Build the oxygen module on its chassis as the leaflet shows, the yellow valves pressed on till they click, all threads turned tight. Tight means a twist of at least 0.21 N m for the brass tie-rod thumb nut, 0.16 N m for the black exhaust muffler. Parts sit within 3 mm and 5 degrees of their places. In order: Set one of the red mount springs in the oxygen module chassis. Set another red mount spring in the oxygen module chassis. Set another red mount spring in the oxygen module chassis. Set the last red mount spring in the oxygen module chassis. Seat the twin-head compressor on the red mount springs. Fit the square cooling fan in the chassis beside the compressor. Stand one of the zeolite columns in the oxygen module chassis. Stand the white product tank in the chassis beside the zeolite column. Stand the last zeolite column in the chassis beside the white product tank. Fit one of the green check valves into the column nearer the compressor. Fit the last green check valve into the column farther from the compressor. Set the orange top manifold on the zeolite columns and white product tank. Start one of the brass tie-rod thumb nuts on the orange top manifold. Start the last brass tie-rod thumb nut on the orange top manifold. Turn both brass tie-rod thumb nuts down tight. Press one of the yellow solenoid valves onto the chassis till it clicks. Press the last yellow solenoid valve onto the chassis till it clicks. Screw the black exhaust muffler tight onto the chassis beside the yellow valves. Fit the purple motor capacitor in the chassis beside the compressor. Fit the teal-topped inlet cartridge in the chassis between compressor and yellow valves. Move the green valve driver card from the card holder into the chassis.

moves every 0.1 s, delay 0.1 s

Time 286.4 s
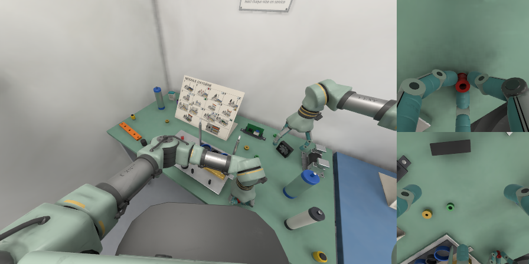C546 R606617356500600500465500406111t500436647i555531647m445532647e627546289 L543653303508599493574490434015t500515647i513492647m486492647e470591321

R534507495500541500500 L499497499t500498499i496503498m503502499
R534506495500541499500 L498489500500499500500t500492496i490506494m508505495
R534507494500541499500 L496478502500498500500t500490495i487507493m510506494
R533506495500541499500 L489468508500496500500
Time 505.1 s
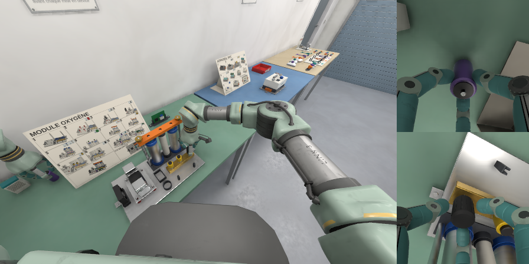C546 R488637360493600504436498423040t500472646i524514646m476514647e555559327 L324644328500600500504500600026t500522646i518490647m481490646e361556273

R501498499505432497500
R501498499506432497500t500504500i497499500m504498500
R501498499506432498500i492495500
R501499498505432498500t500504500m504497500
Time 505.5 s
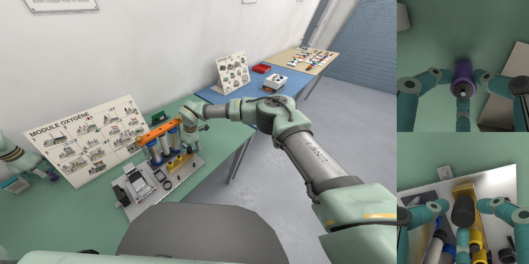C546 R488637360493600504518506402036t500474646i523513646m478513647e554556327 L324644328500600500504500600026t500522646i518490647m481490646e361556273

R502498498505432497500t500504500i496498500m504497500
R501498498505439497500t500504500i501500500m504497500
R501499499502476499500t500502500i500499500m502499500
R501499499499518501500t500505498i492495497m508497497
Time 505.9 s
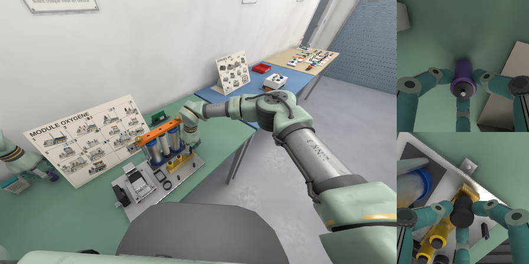C546 R488636360493600504584509446028t500478647i519511647m481510647e553553327 L324644328500600500504500600026t500522646i518490647m481490646e361556273

R502499499496547502500t500510495i484491492m515494492
R501499498496555502500t500512495i482491491m517491491
R501498498496557503500t500509496i485496493m512491493
R501498498496553502500t500510496i482498493m511486493
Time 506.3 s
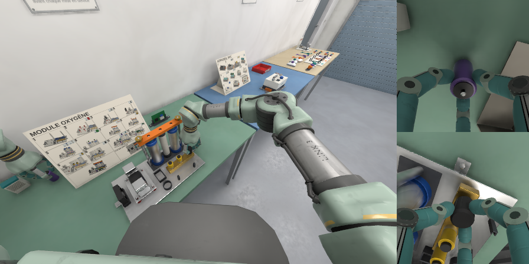C546 R488637360493600504544507410024t500480646i519505646m485514646e553555327 L324644328500600500504500600026t500522646i518490647m481490646e361556272

R502498499497537502500t500511495i479499491m510483492
Rt500513494i477502491m511479490
Ri477504491m510477490
Ri477506491m510476490
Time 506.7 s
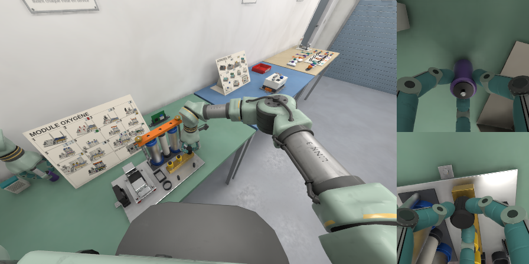C546 R488637360492600504504504400023t500480646i518502645m486516646e554557327 L324644327500600500504500600026t500522646i518490647m481490646e360556272

Ri477507491m509475489
R500498498500504500500
R500498498499516501500
R500498498498531501500 Lt501489496
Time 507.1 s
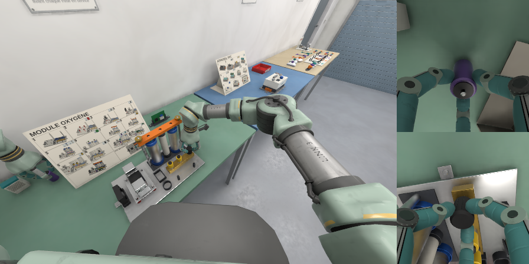C546 R488637360493600504501504400023t500480646i518503645m485515646e554557327 L324644327500600500504500600026t500522646i518490647m481490646e360556272

R500498499497540502500
R500497499497541502500
R499497499498529502500t501512494i479510492m508473489
hold
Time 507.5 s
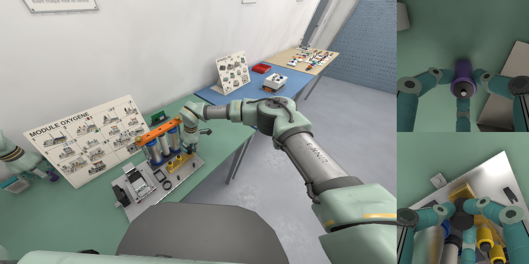C546 R489637359493600504457500410022t500481645i516500644m488518645e554559327 L324644328500600500504500600026t500522646i518490647m481490646e360556273

hold
hold
Rt501509496i486505496m507479493 L501487499t501488495i485510492m513507494
Rt500503499i496501499m503494498 L501474499t501487495
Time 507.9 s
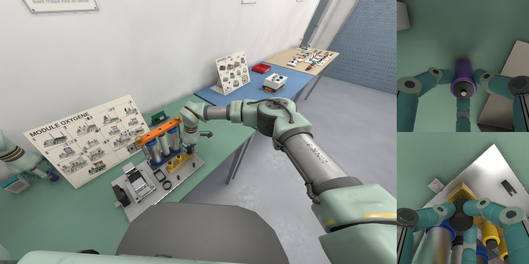C546 R489637359493600504451500413021t500481645i515501643m488519645e554559327 L324643328500600500504500600026t500522646i518490647m481490646e360556273

Rt500499500i501500500m499500500 L501458499t501487495i484511492
R498496500t500498500i501502500m497500500 L501447498t501487494m513507493
Rt500497500i501503500m495500501 L502439498t501486494i483512491m515508493
R500495499t500496500i501503499m495501500 L502435498t501485493i481513489m517509491
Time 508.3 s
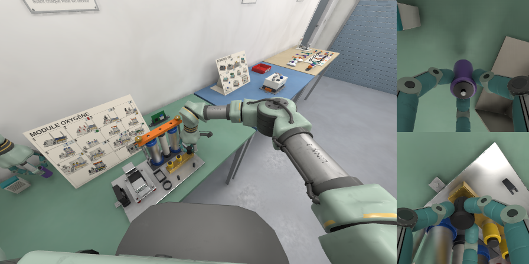C546 R488637360492600504450500413027t500479646i520500644m487520645e554559327 L324628328500600500503500600026t500521646i518490647m481490646e358551266

R500486498t500492501i508509501m489500501 L502433498t501483492i480514487m519511489
R503476498t500493501i509513502m490498501 L503433498t501482492i479515487m520511489
R516468496500500499500t500495501i507514502m492496501 L507434498500502500500t501482492
R531467493t500497500i502507501m495497500 L514436497499505500500t501482492
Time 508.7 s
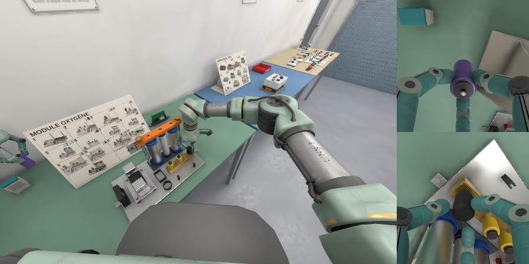C546 R489631360492600504450500413043t500471646i527511646m477519646e557554327 L325604327500600501504499600026t500521646i518490647m482490646e358546264

R547472490499501498500m497498500 L529444496499510500500
R556481488499500498500i499500500 L544455496499515500500t501483492i479514487
R561488488498500498500 L556474494500517500500t501483492
R562491487498500498500 L562491494500518500500t501482492
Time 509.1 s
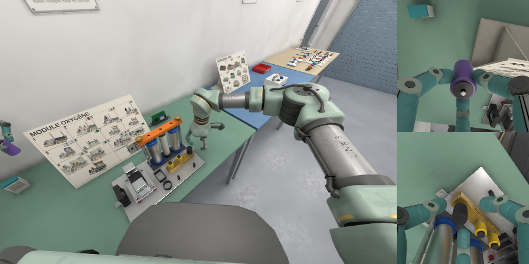C546 R506622356495600504450500413047t500469646i528516646m473516646e575546325 L336585327500600501518499598026t500521646i518490647m482490646e357544260

R561492488498500498500 L564505493500518499500t501482492m519511489
R561492487499500497500 L563511494500519499500t501482492
R561492488499500497500 L564513494499519499500t501483492
R561492488 L564514494499518499500t501483492
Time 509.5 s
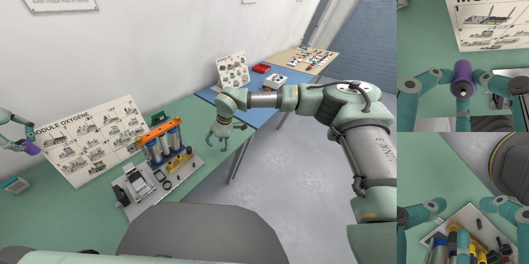C546 R529619352497600502450500413047t500469646i528516646m473516646e594543318 L359586325499600501541499591026t500521646i518490647m482490646e356548257

R558492488498500498500 L565514494500518499500t501482492i478514487
R551493489 L565514494500518499500t501482492e503492509
R532495493 L565514494500519499500t501482491e504487515
R514497497 L564514494500518499500t501482491i479514487e506484521
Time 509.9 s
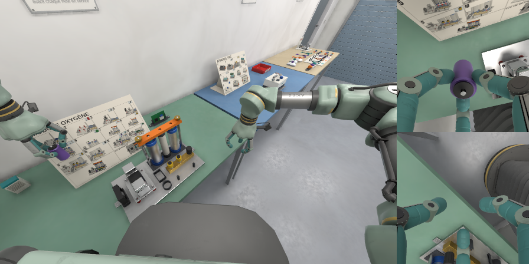C546 R549617348499600500450500413047t500469646i528516646m473516646e607540310 L382592324499600501561500579025t500521646i518490647m482490646e356545260

R502499499500500499500 L564515494500518498500t501483491e508484526
R500499499 L564514495500518498500t501483492e511481532
L565514495500519498500
L565514495500518499500
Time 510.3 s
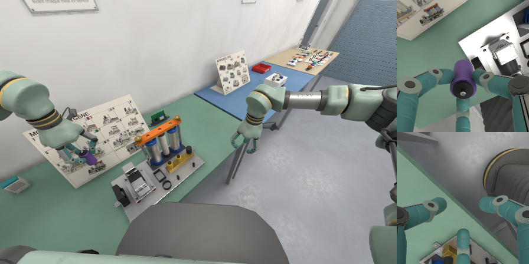C546 R550616348500600500450500413047t500469646i528516646m473516646e607540310 L406597322500600501578500562025t500521646i518490647m482490646e360539270

L566514494500518499500
L566513494500518499500
L566514494500518498500
L565516495500518498500t501483492e542491558
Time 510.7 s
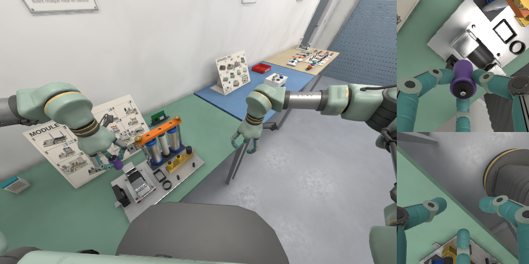C546 R550616348500600500450500413047t500469646i528516646m473516646e607540310 L429603320500600501591500541025t500521646i518490647m482490646e370533289

L563521495500518498500t501483492
L560526495500518499500t501483492
L554536495500516499500t501483492
L545544496499513499500t501483492
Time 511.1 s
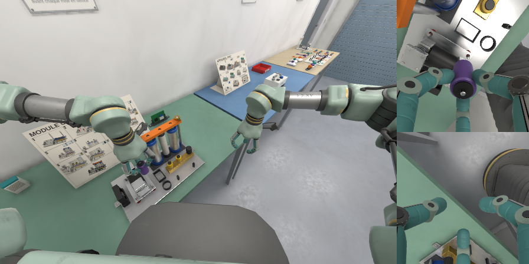C546 R550616348500600500450500413047t500469646i528516646m473516646e607540309 L452611319500600501598499519025t500521646i518490647m482490646e387534310

L531547496499508499500t501483492
L519544497t501483492
L509537498t501483492m518511490
L503528498501500499500t501483492
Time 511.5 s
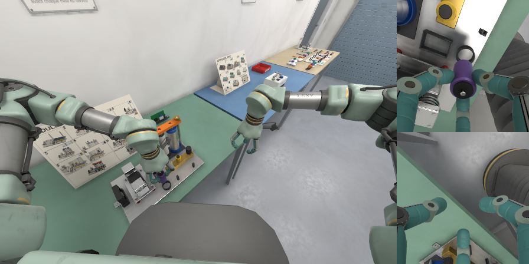C546 R550617348500600500450500413047t500469646i528516646m473516646e607540309 L463628318501600500600499509025t500521646i518490647m482490646e397545319

L500516499t501483492i478514487
Lt501488495i484510491m512508494
L500500499t501488495
Lt501487495i484511491
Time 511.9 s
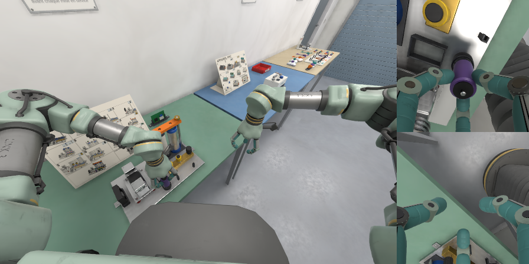C546 R550616348500600500450500413047t500469646i528516646m473516646e607540309 L463634318501600501600499509026t500521646i518489647m481490646e398549320

Lt501487494
hold
hold
L499499499
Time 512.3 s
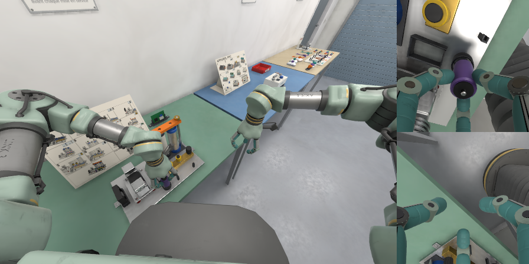C546 R550616348500600500450500414047t500469646i528516646m473516646e607540309 L463635318501600501600498510026t500521646i518490647m481490646e398549320

R499499499 L498500499
hold
hold
hold
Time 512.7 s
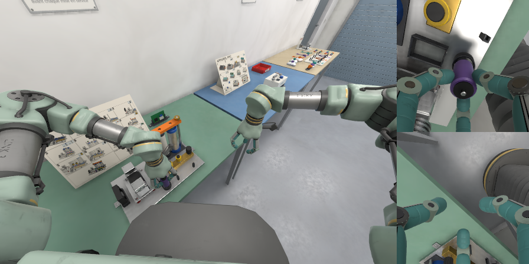C546 R550617348500600500450500414047t500469646i528516646m473516646e607540309 L463635318501600501600498510026t500521646i518490647m481490646e397549319

L501500498
L502501498501500501500
L501501498t501487494m513506494
L500501498
L500503499
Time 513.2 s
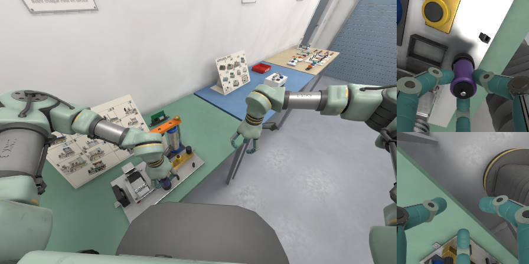C546 R550617348500600500450500413047t500469646i528516646m473516646e607540309 L463636318501600502600499510026t500521646i518490647m481490646e398549320

L500506499
L500511499
L500515499
L500512498
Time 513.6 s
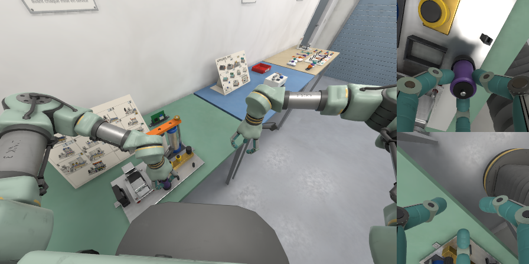C546 R550617348500600500450500413047t500469646i528516646m473516646e607540309 L463640318501600501600499510026t500521646i518489647m481490646e399552320

hold
Lt501487494i483512490m514508493
Lt501485493i481514489m516509492
Lt501483492i479515487m518510490
Lt501487494i483512491m515508493
Lt500496498i494504497m505503498
L500500499t500501500i501500500m499500500
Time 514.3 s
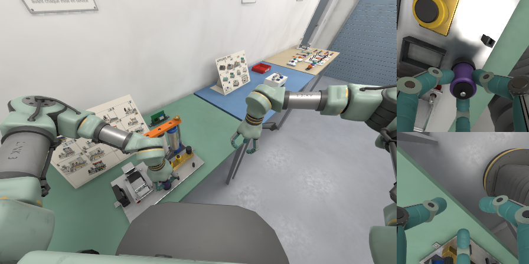C546 R550617348500600500450500414047t500469646i528516646m473516646e607540310 L463641318501600502600499510028t500522646i519489647m481489646e399553321

Lt500502500i502499500m498499500
Lt500503500i502498500m497498500
Lt500504500i503498500m497498500
Lm497498500
Li504498500
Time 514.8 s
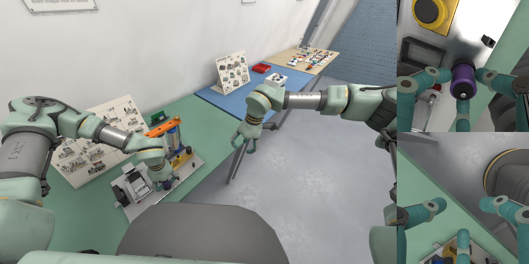C546 R550617348500600500450500413047t500469646i528516646m473516646e607540309 L463641318501600502600499510036t500526646i522487647m477487646e399553320

hold
Lt500501501m499499501
L500497499
Re499501501 L500487499t500501500e500488500
L500474499500499500500t500504500i503499500m497498500
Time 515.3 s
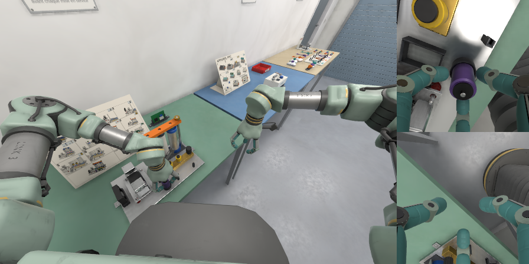C546 R550617348500600500450500413047t500469646i528516646m473516646e607540309 L463641318501600501600499510040t500528647i524485647m476486647e399552320

L498459499500494500500t500508500i507497500m493496500
L493449499500489500500t500507500i506497500
L482447500500485500500
L469451501499482500500
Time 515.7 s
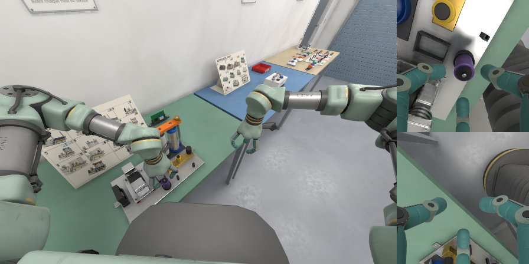C546 R550617348500600500450500413047t500469646i528516646m473516646e607540309 L461625318501600502598499519054t500535647i530483647m470482647e394541316

L455464502499481500500
L445477503499480500500
L440490503500480501500
L438499502500481501500
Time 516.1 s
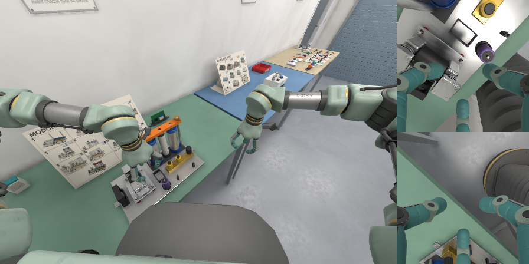C546 R550617348500600500450500413047t500469646i528516646m473516646e607540310 L445613319501600501591499542056t500536647i531482647m469482647e376537299

L438504498500481501500e462511447
L439505495500481501500e465514445
L440505489500480501500e470517444
L441505483499480500500
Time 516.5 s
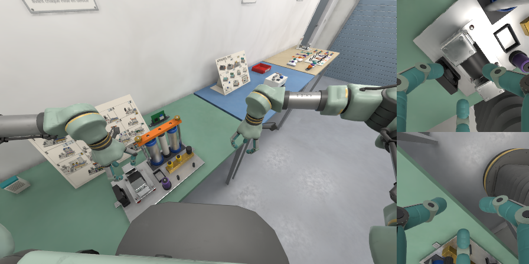C546 R550617348500600500450500413047t500469646i528516646m473516646e607540310 L421615319500600501577499564056t500536647i531482647m469482647e362543277

L443506477499481500500
L445506473500481501500
L448505468500481501500
L450505464500481501500
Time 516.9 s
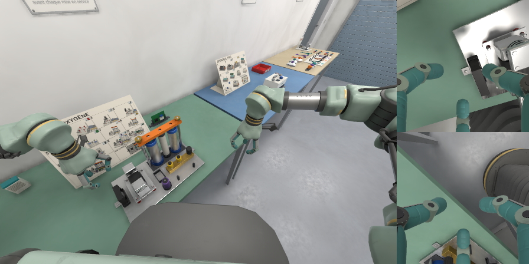C546 R550617348500600500450500414047t500469646i528516646m473516646e607540310 L400618311501600500559499581056t500536647i531482647m469482647e355554252

L451506463500481501500
L453509463499481501500
L459516468499481501500e506520454
L468522474499484501500
